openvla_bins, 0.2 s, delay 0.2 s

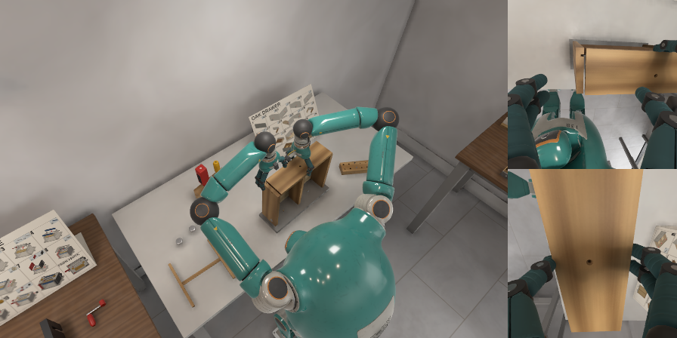R 197 -14 1393, 7 57 82, -66 -59 47, 88, tips 0 -54 146, 12 52 147, -12 52 147. L 75 25 1278, 16 49 86, 74 -64 22, 112, tips 0 65 146, 12 -64 147, -12 -64 147. Base. Camera 1403, -2 -60 -80

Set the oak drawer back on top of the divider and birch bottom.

128 129 129 128 128 128 148 128 128 128 128 128 128 128 128 128 128 128 128 128 128 128 228 128 128 128 128 128 128 128 128 128 128 128 128
